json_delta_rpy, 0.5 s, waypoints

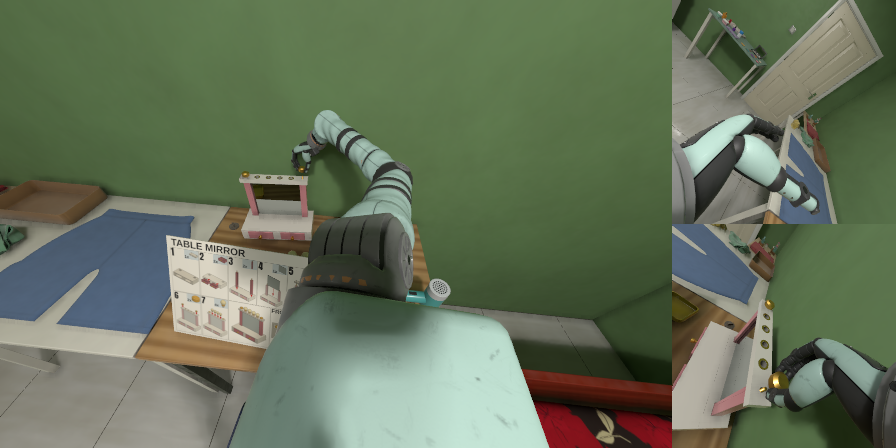R 255 -767 282, 3 0 -100, 94 -34 3, 19, tips 13 24 104, 18 56 105, 3 55 106. L 407 108 363, 48 -88 1, -84 -46 29, 81, tips 13 10 103, 18 -89 104, 3 -89 105. Base. Head -80 45. Camera 30 -83 720, 9 -70 -71, -98 -17 5

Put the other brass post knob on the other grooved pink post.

{"right": {"position": {"x": -0.1, "y": -2.0, "z": -13.5}, "rotation": {"roll": -0.4, "pitch": 0.1, "yaw": 0.1}, "grip": 0.06, "thumb": {"thumb_x": 0.0, "thumb_y": 11.0, "thumb_z": -3.0}, "index": {"index_x": 0.0, "index_y": -7.0, "index_z": -2.0}, "middle": {"middle_x": 1.0, "middle_y": -5.0, "middle_z": -2.0}}, "left": {"position": {"x": -0.7, "y": 0.4, "z": 0.2}, "rotation": {"roll": 0.0, "pitch": -0.1, "yaw": 0.0}}, "base": {"forward": -0.2, "left": 0.0, "turn_left": 0.0}, "head": {"pan": 0.1, "tilt": 0.0}}
